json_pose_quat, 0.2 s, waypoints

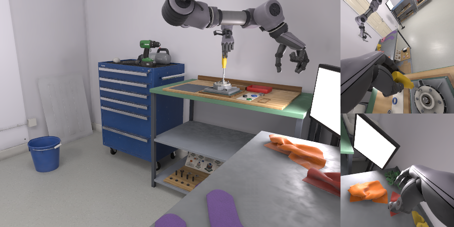R 381 -401 1121, 0 0 -100, 98 -18 0, 53, tips 15 13 124, 24 81 125, 5 81 126, -11 40 66, -27 38 59. L 413 375 1106, 5 -4 -100, 33 94 -2, 18, tips 14 -28 124, 22 -63 126, 5 -60 125, -12 -43 56, -28 -40 51. Base. Camera -215 -1330 1243, 15 95 -29, 99 -15 1
{"right": {"position": [0.381, -0.401, 1.121], "rotation": [0.001, 0.767, 0.642, -0.001], "gripper": 0.053, "thumb": [0.015, 0.013, 0.124], "index": [0.024, 0.081, 0.125], "middle": [0.005, 0.081, 0.126], "ring": [-0.011, 0.040, 0.066], "little": [-0.027, 0.038, 0.059]}, "left": {"position": [0.413, 0.375, 1.106], "rotation": [0.029, 0.167, 0.985, -0.014], "gripper": 0.018, "thumb": [0.014, -0.028, 0.124], "index": [0.022, -0.063, 0.126], "middle": [0.005, -0.060, 0.125], "ring": [-0.012, -0.043, 0.056], "little": [-0.028, -0.040, 0.051]}, "base": [0.000, 0.000, 0.000]}

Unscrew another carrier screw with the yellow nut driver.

{"right": {"position": [0.380, -0.401, 1.121], "rotation": [-0.001, 0.767, 0.642, 0.000], "thumb": [0.015, 0.012, 0.124]}, "left": {"position": [0.412, 0.376, 1.106], "rotation": [0.022, 0.179, 0.984, -0.013], "gripper": 0.004, "thumb": [0.021, -0.065, 0.108], "index": [0.020, -0.037, 0.114], "middle": [0.005, -0.048, 0.120], "ring": [-0.012, -0.042, 0.056], "little": [-0.027, -0.040, 0.051]}}
